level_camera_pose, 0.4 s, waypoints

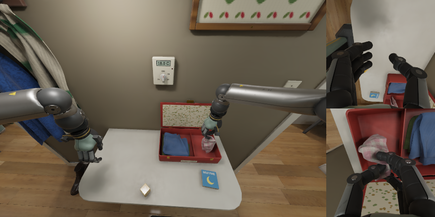R 280 556 416, 1 100 0, -100 1 5, 0, tips 0 1 140, 23 1 144, 0 17 150, -23 0 144. L -311 490 261, 0 100 0, 5 0 100, 34, tips 0 26 145, 23 -25 147, 0 -25 147, -23 -25 146. Base. Camera 714, 0 64 77, 100 0 0
R570639354501600500400501505000t500500500i500500500m500500500r500500500 L422622315500600500505500600034t500500500i500500500m500500500r500500500 B500500500

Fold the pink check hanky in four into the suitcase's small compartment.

R570638353501600500400501505000t500503499i500499499m500483494r500499499 Lt500499500
